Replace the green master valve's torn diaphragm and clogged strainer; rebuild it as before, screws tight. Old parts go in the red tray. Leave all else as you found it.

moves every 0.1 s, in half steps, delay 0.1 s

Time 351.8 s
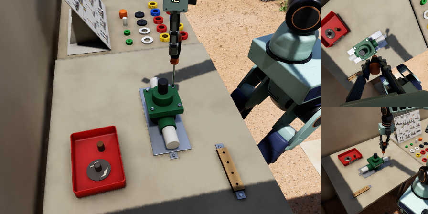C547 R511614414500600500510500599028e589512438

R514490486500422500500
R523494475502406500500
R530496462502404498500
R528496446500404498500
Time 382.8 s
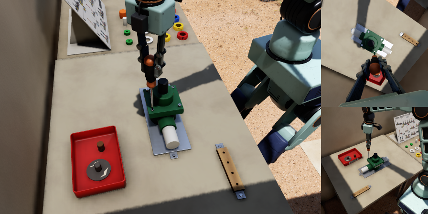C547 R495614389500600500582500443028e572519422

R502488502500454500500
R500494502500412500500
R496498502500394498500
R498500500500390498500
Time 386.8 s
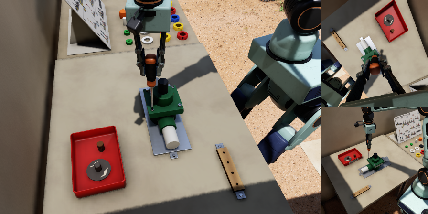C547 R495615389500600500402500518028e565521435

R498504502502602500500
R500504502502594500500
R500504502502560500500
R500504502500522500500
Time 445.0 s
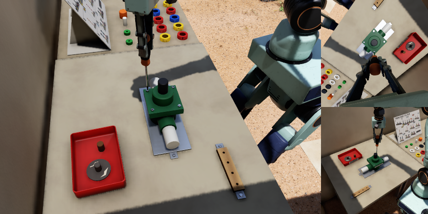C547 R491613410500600500468500405028e571518436

hold
hold
R500502502
R498504502
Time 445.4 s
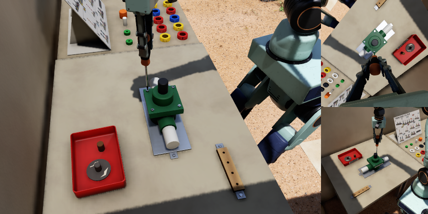C547 R491613410500600500469500405028e571518437

R498510502
R498514502500508500500
R500510500500546500500
R498508500502588500500
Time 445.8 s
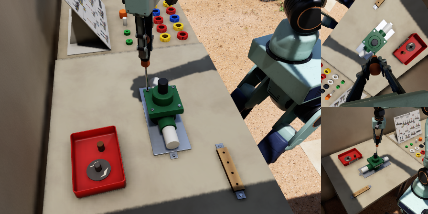C547 R491614410500600500463500407028e570518437

R498508500502608500500
R498506500502612500500
R498506500502612500500
R498506500502612500500
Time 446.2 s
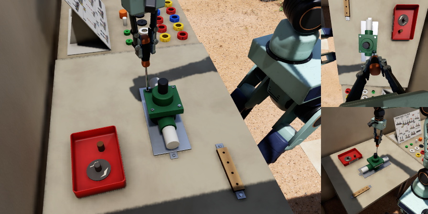C547 R490615410500600500408500460028e570518434

R498506502502614500500
R498506502502612500500
R498506502502612500500
R498506502502614502500
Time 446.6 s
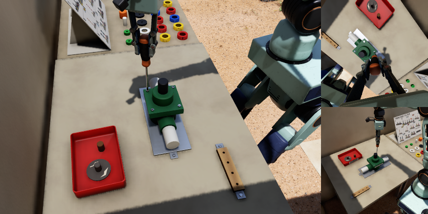C547 R490615411501600500405501531028e570518431

R498506502502614502500
R498506502502612502500
R500506504502612502500
R500506504502612502500
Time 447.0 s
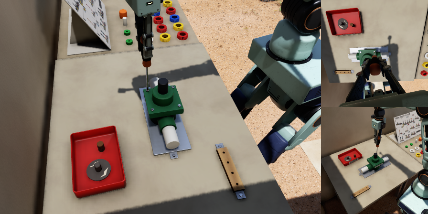C547 R490615411501600499470501595028e571518428

R500506502502612502500
R500506502504614500500
R500506502504614500500
R502506502504614500500
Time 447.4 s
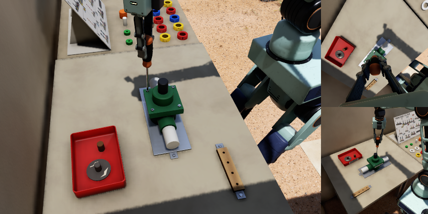C547 R490615411500600499550501586028e572518426

R502506500504612500500
R502506500504612500500
R502506500502610500500
R502506500502612500500
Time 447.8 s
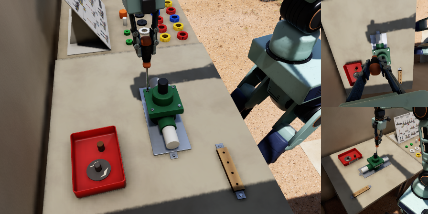C547 R491615411500600499598500521028e573518422

R500506500502614500500
R500506498502604500500
R500506500502568500500
hold
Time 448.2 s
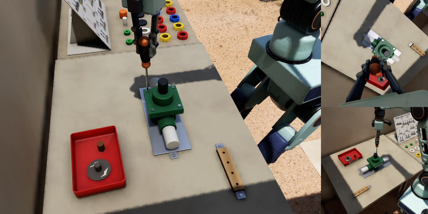C547 R491615411500600499585499447028e574518419

hold
hold
R500496500
R500488502502492500500
R500488502502454500500
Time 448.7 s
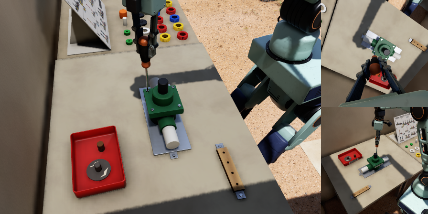C547 R491615411500600499582499443028e574518419

R500494500500412500500
R498498502500394500500
R498500502498390500500
R498500500498388500500
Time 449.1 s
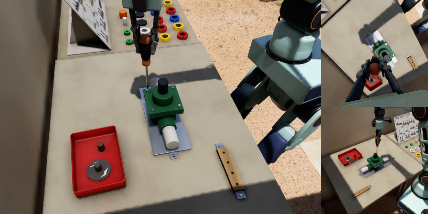C547 R491613411500600500600500493028e574518421

R498500500500388500500
R498500500500388498500
R498500500500388498500
R498500500500388500500
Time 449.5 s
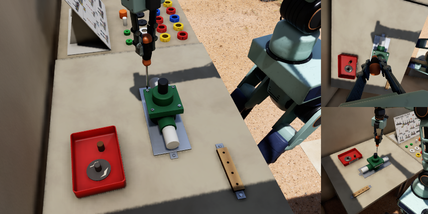C547 R490613411500600500579500561028e573518424

R500498500498390500500
R500498500498390500500
R498500498500388498500
R500502498500388498500
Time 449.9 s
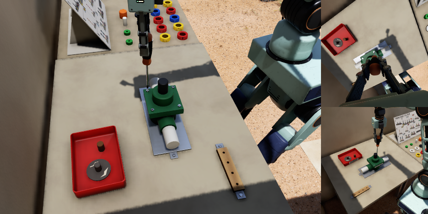C547 R490613411500600500497500600028e573518427

R500500498500388500500
R500498498498388500500
R500498498498388500500
R500500498500388500500
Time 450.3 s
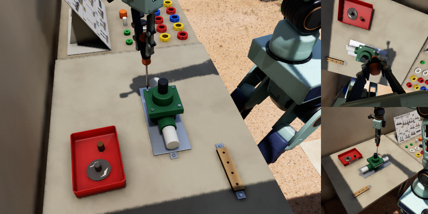C547 R490613411500600500424500565028e571518429

R502500498500390500500
R502500498500388500500
R502500500498388500500
R502500500498388500500
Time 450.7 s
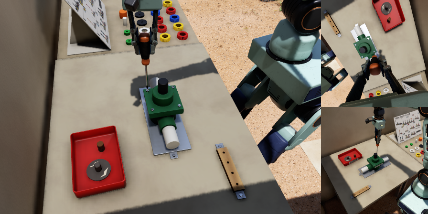C547 R490613410500600500401500488028e571518432

R502500500500390500500
R502500500500390500500
R502500500500396500500
R502498502500434500500
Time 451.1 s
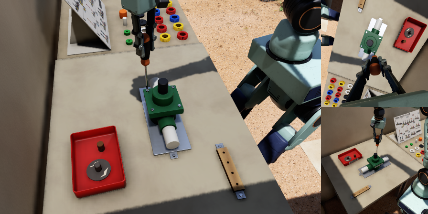C547 R491613410500600500443500418028e571518435

R500498500
hold
R500500500500500500500
hold
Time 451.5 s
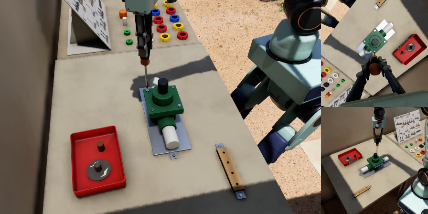C547 R491613410500600500469500405028e571518436

hold
R502500498
R502504498
R502510498498498500500
R500514500498506500500
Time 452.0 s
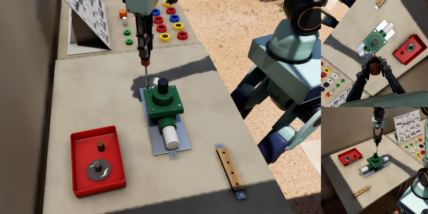C547 R491614410500600500469500405028e571518436

R498510500500546500500
R498508500502588498500
R498506500502608500500
R498506500500614500500
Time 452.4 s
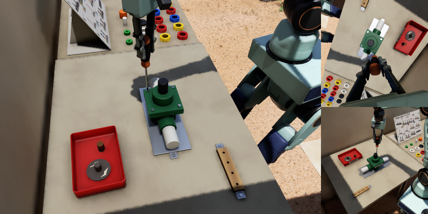C547 R491615410500600500433500426028e570518435

R498506502500614500500
R498506500502614500500
R498506502502614500500
R498506502502612500500
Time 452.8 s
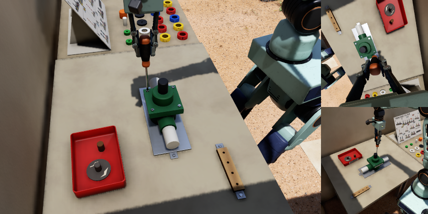C547 R490615410500600500400500501028e571518432

R498506504502612500500
R500506502502614500500
R500506504502612500500
R500506504502612500500
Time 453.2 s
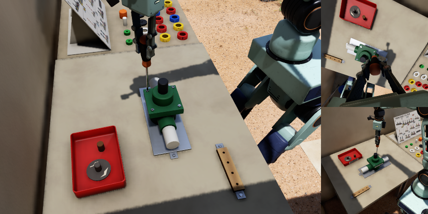C547 R490615410500600500433500574028e571518429

R502506504502612500500
R502506502502612500500
R502506502502614500500
R502506502502614500500
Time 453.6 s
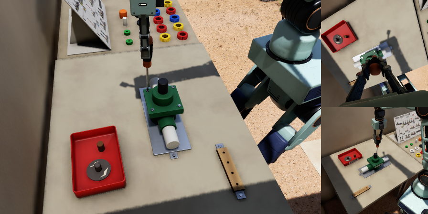C547 R491615411500600499510501600028e572518426

R502506502502614500500
R502506502502612498500
R502506500502612498500
R502506500502612500500
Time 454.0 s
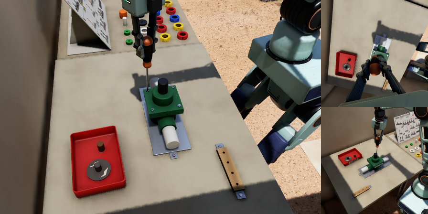C547 R491615411500600499581501559028e573518423

R502506500502614500500
R502506500502612498500
R502506498502614498500
R502506498502606500500
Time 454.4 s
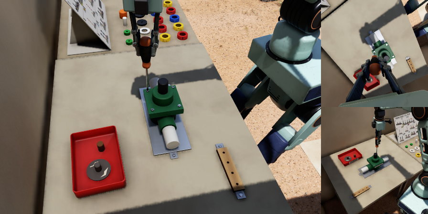C547 R491615411500600499598500480028e574518420

R502506500502566500500
hold
hold
hold
